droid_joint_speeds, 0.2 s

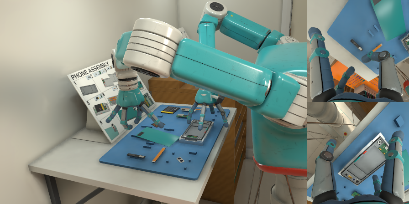R joints 122 35 -100 123 106 -52 105, 302 -17 57, 0 11 -99, 100 -2 0, 124, tips 0 -70 124, 91 0 113, 0 67 125, -96 0 108. L joints 116 58 -104 98 -63 75 -37, 481 207 126, -1 0 -100, -2 -100 0, 26, tips 0 20 111, 94 0 110, 0 -20 111, -96 0 109. Torso joints 339. Base. Camera 83 892 480, 40 -85 -33, -91 -39 -9

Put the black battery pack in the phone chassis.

[0.00, 0.00, 0.00, 0.00, 0.00, 0.00, 0.00, 0.00, 0.000, 0.000, 0.000, 0.000, 0.000, 0.000, 0.000, 0.000, 0.000, 0.000, 0.000, 0.000, 0.00, 0.00, 0.00, 0.00, 0.00, 0.00, 0.00, 0.79, 0.000, 0.000, 0.000, 0.000, 0.000, 0.000, 0.000, 0.000, 0.000, 0.000, 0.000, 0.000, 0.000, 0.000, 0.000, 0.00]
